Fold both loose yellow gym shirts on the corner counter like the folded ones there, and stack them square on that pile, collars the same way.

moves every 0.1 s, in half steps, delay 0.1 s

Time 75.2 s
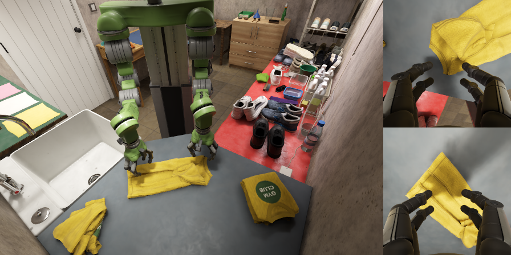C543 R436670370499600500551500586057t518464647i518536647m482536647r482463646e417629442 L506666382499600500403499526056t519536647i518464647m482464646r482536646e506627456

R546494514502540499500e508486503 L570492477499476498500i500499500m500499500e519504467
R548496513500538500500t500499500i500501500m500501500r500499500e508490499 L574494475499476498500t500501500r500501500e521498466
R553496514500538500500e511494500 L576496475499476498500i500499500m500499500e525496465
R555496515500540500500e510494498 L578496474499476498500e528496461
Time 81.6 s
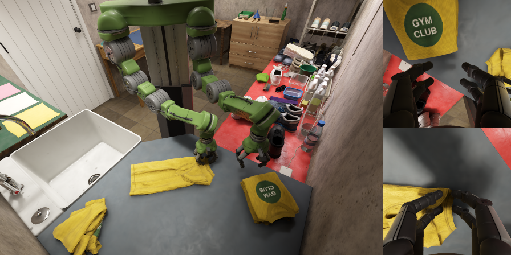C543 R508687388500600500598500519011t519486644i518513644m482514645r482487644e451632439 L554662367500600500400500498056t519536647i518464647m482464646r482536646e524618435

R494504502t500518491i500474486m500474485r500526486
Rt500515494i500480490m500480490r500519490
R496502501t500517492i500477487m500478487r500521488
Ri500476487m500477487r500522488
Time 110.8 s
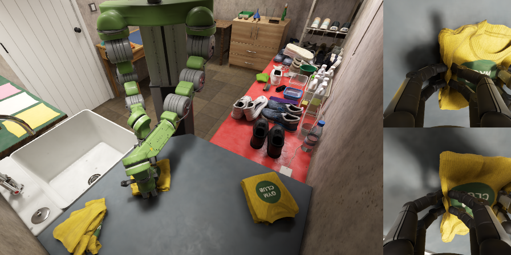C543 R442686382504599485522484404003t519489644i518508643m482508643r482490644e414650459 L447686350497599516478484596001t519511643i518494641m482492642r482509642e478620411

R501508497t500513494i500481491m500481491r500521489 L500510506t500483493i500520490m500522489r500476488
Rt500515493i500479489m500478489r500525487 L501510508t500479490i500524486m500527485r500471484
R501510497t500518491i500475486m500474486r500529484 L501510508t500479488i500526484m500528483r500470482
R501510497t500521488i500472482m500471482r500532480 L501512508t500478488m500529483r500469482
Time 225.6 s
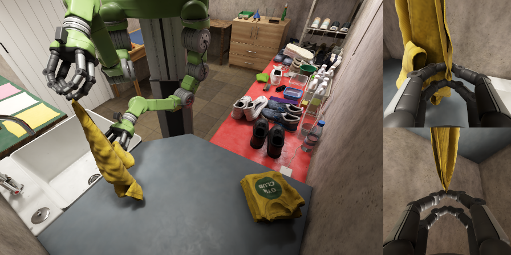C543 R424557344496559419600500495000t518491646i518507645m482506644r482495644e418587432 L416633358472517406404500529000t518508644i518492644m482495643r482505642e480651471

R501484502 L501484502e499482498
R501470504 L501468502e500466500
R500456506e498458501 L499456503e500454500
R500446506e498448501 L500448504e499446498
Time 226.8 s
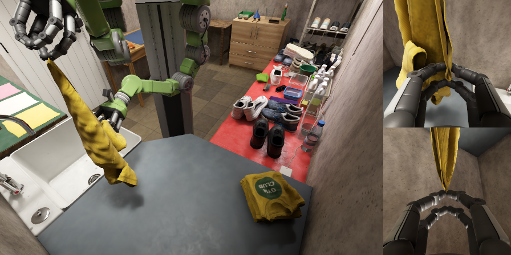C543 R424530344496559419600500495000t518491646i518507645m482506644r482495644e418560432 L416606358472517406404500529000t518508644i518492644m482495643r482505642e480624471

R501492504
L501500502
hold
hold
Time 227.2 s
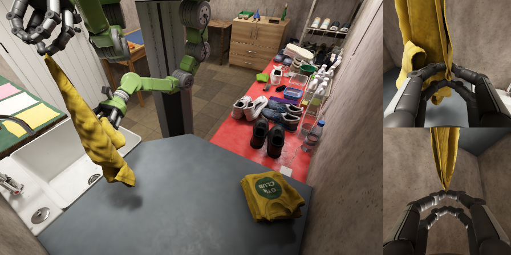C543 R424529344496559419600500495000t518491646i518507645m482506644r482495644e418559432 L416605358472517406404500529000t518508644i518492644m482495643r482505642e481623471

hold
hold
hold
hold
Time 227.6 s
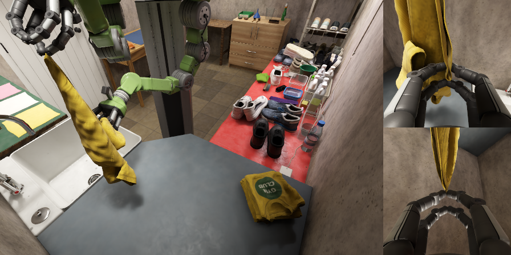C543 R424529344496559419600500495000t518491646i518507645m482506644r482495644e418559432 L416605358472517406404500529000t518508644i518492644m482495643r482505642e481623471

hold
hold
hold
hold
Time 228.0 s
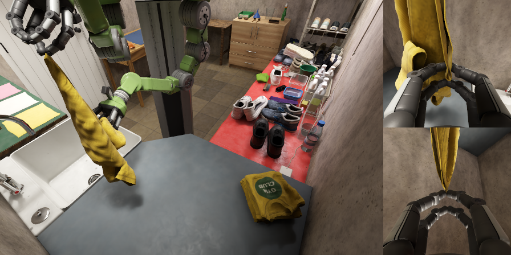C543 R424529344496559419600500495000t518491646i518507645m482506644r482495644e418559432 L416605358472517406404500529000t518508644i518492644m482495643r482505642e481623471

hold
hold
hold
R503500492 L503496501504506500500
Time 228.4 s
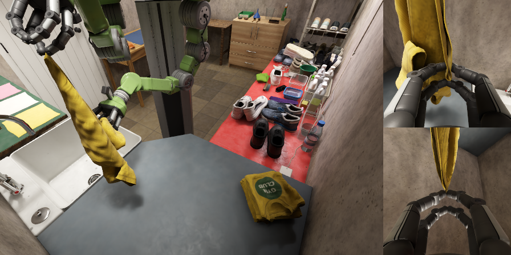C543 R424529344496559419600500495000t518491646i518507645m482506644r482495644e418559432 L416605358472517406404500529000t518508644i518492644m482495643r482505642e481623471

R505502481499498498500 L506492498506510500500
R508504476 L510490498506512500500
R506504476499498498500 L511490500507512497500
R507504478 L510490505507512497500
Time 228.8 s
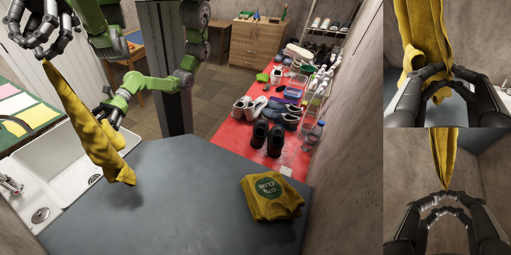C543 R425530339498559419600499497000t518491646i518507645m482506644r482495644e417558430 L417604358464523409407499537000t518508644i518492643m482495643r482505642e482621470

R506504483499498498500 L511490506507512497500
R506504483499496498500 L512490508507512497500
R506506483 L513490510507512497500
R504508483502498499500 L515492511508512499500
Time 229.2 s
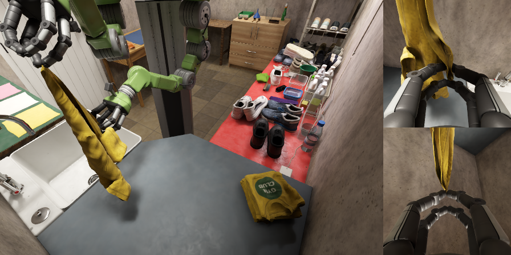C543 R427532334500559419600498499000t518491646i518507645m482506644r482495644e417558428 L419602359457529414411499545000t518508644i518492643m482495643r482505642e484620470

R507506484 L516490513508512499500
R508508486499498498500 L519490516507512497500
R508508488499496498500 L518492519507512497500
R505508490 L518490519507512497500
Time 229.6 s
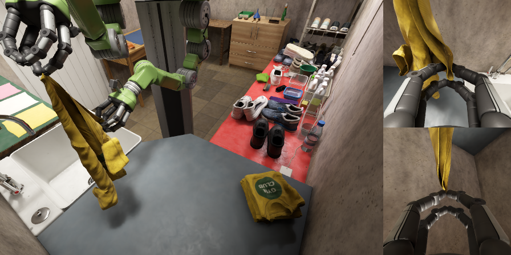C543 R428534330501560420600497500000t518491646i518507645m482506644r482495644e417557427 L422601362451533420414498552000t518508644i518492643m482495643r482505642e486619470

R505508490 L519490521507512497500
R505510492502498499500 L522488524507512497500
R508510493 L522488524507512497500
R508512493501498497500 L523486525507514497500
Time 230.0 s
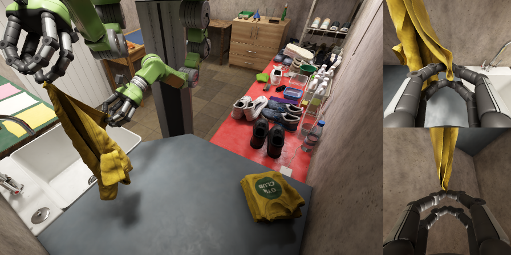C543 R429536328503561420600497501000t518491646i518507645m482506644r482495644e417557426 L426599366444539426419496559000t518508644i518492643m482495643r482505642e488618470

R510514492 L528486528509514496500
R509512495502498499500 L531484529509514496500
R510514494 L531482529510514498500
R511516496502498499500 L532480528510514498500
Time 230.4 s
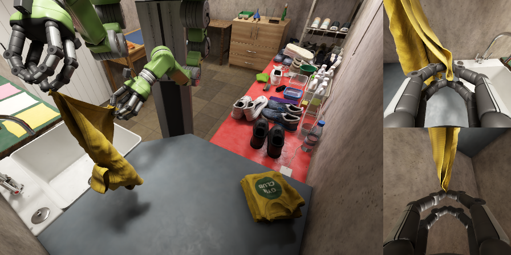C543 R431539325505562421600496503000t518491646i518507645m482506644r482495644e417558425 L432596372438544435426494567000t518508644i518492643m482495643r482505642e491616470

R511518496504498499500 L534480527509514496500
R511518496504498499500 L536478527509514496500
R512516498502498499500 L535476525509514496500
R511516500502498499500 L534476526507514497500
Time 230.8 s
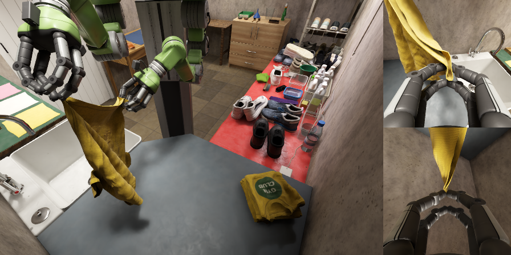C543 R434543323506563423600495504000t518491646i518507645m482506644r482495644e418559424 L440592378433550445433490573000t518508644i518492643m482495643r482505642e494613469

R511516500502498499500 L534476526507512497500
R511516502504498499500 L533474524508510499500
R512516504 L532474522506508500500
R512516504502498499500 L530476523506508498500
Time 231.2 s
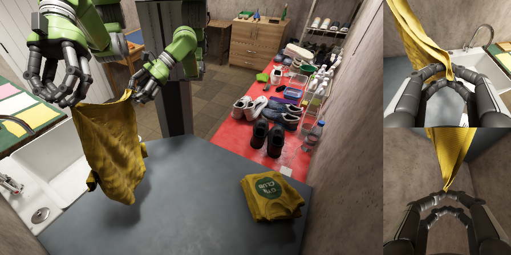C543 R437548323508565425600494505000t518491646i518507645m482506644r482495644e419561424 L448586383429553454440487579000t518508644i518492643m482495643r482505642e497607467

R513516506502498499500 L530478523506508498500
R513514506504500499500 L530476521504508500500
R513514506504500499500 L531476518504506500500
R516514507502498499500 L532476516506506498500
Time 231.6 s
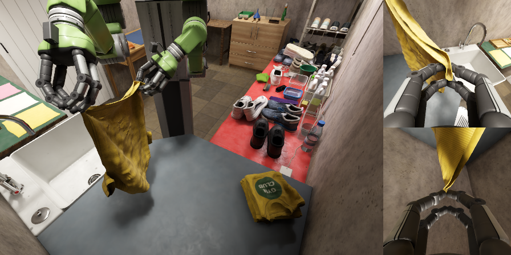C543 R440552323509567426600493506000t518491646i518507645m482506644r482495644e421562425 L455581388427555460444484581000t518508644i518492643m482495643r482505642e500602467

R516516507503498501500 L532474516506506498500e514480482
R516516507504498500500 L532474516504506499500e515486479
R517516506 L531476514504506499500e515486479
R519514505504500499500 L530476512504506500500e515486479
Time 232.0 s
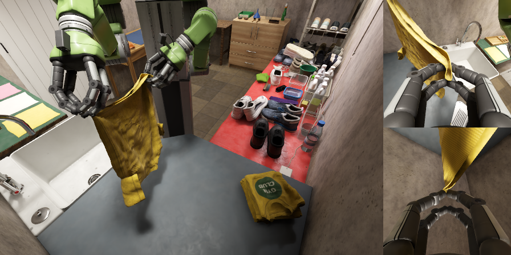C543 R444555324509568428600494507000t518491646i518507645m482506644r482495644e422563425 L462577390426557465447482583000t518508644i518492643m482495643r482505642e502599464

R517516506504500499500 L530476512e518488480
R518516508504498499500 L528476513502504499500e514486482
R520516507 L527474513502506499500
R520514507503498501500 L528474511503504501500e517478483
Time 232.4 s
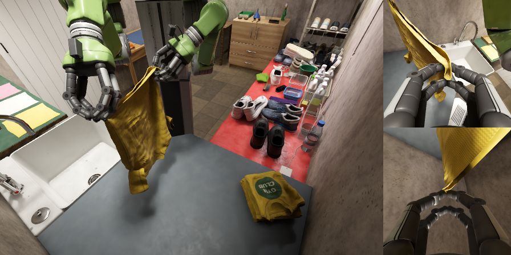C543 R449559325510570430599493507000t518491646i518507645m482506644r482495644e424564426 L469571393424558469450480584000t518508644i518492643m482495643r482505642e507594460

R518514508504500500500 L525478510503502501500
R511506506502500499500 L513486506
R501502504
hold
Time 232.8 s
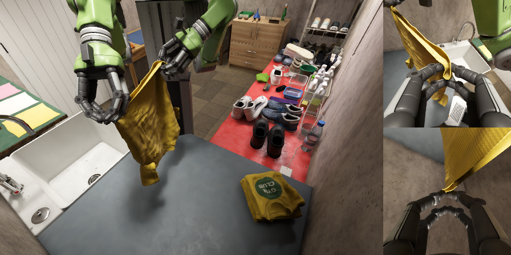C543 R452561326510572431599493508000t518491646i518507645m482506644r482495644e426565426 L473568393424557470451479585000t518508644i518492643m482495643r482505642e508592459

hold
hold
L500500504
hold
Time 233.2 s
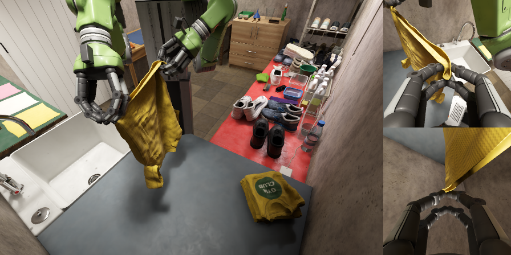C543 R452562325511572431599493508000t518491646i518507645m482506644r482495644e426565426 L473568394424558470451479585000t518508644i518492643m482495643r482505642e508592459

hold
hold
L497498503
hold
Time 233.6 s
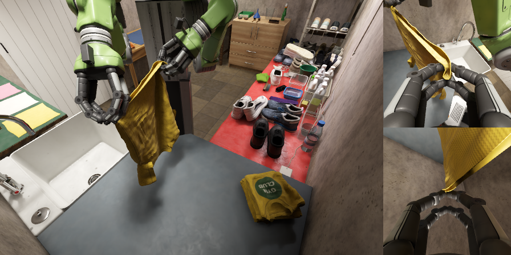C543 R452562325511572431599493508000t518491646i518507645m482506644r482495644e426565426 L473568394424558470451479585000t518508644i518492643m482495643r482505642e508592459

hold
hold
hold
hold
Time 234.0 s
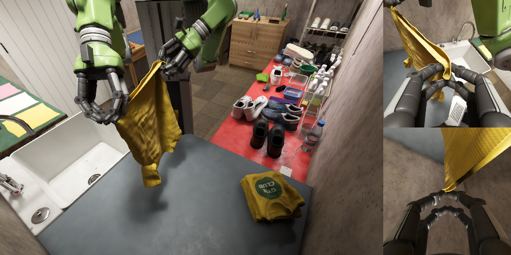C543 R452562325511572431599493508000t518491646i518507645m482506644r482495644e426565426 L473568394424558470451479585000t518508644i518492643m482495643r482505642e508592459

hold
hold
hold
hold
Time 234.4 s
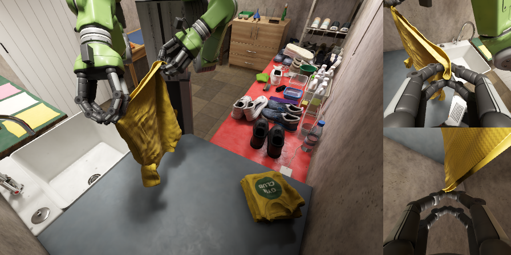C543 R452562325511572431599493508000t518491646i518507645m482506644r482495644e426565426 L473568394424558470451479585000t518508644i518492643m482495643r482505642e508592459

hold
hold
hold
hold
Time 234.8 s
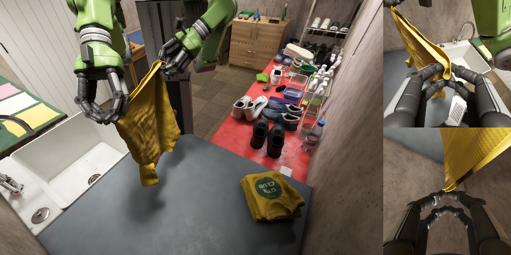C543 R452562325511572431599493508000t518491646i518507645m482506644r482495644e426565426 L473568394424558470451479585000t518508644i518492643m482495643r482505642e508592459

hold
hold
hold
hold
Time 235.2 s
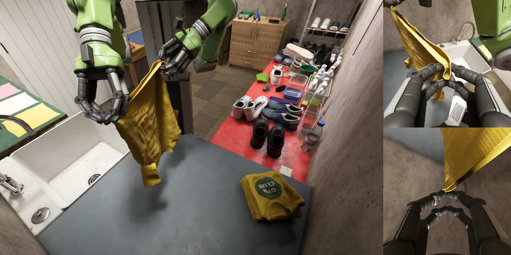C543 R452562325511572431599493508000t518491646i518507645m482506644r482495644e426565426 L473568394424558470451479585000t518508644i518492643m482495643r482505642e508592459

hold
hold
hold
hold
